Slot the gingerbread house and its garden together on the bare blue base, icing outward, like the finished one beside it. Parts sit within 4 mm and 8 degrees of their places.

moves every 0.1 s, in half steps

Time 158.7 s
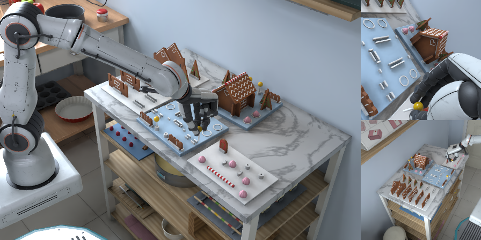C537 R516728541520597489550499586011t521550676i534580678m509583677r485561580l469559572e399623512

R407488557501482504500
R410492556501484504500
R412498552500484502500
R421508548500484502500
R435518540501488504500
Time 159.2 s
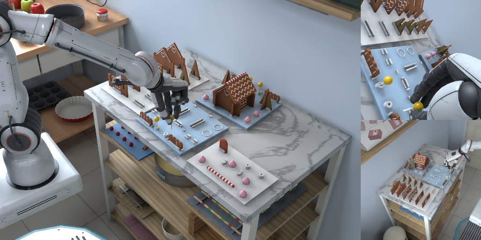C537 R493728555521597491537500593011t521550676i534580678m509583677r485561580l469559572e381621511

R461526525501492504500
R484528511
R495518503
hold
hold
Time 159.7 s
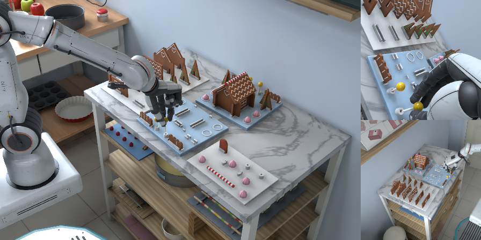C537 R489733558520598492535500594011t521550676i534580678m509583677r485561580l469559572e380621511

hold
hold
R500500498
R502500498
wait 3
R498502500
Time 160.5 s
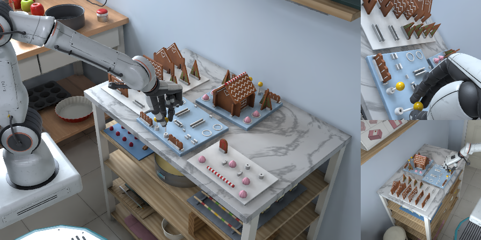C537 R489733557519598492535500594011t521550676i534580678m509583677r485561580l469559572e381621511

R498506498502500500500
R500508498504500501500
R500508498504500501500
R498510500
R498510500502500500500
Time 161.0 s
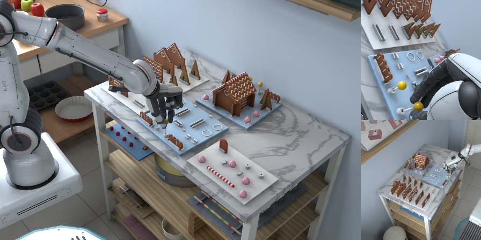C537 R489735557519598494535499594011t521550676i534580678m509583677r485561580l469559572e382621512

R498510500
R500510498
R500510500
R498510500
R498508500
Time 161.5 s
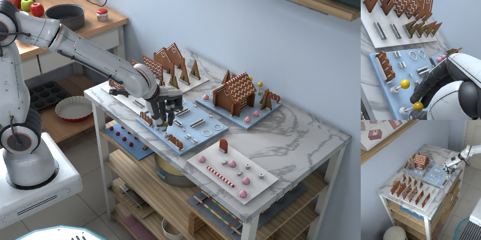C537 R489738557519598495535498594011t521549676i534580678m509583677r485561580l469559572e384621512

R500508500t502508498
R500506498
R498504498
hold
hold
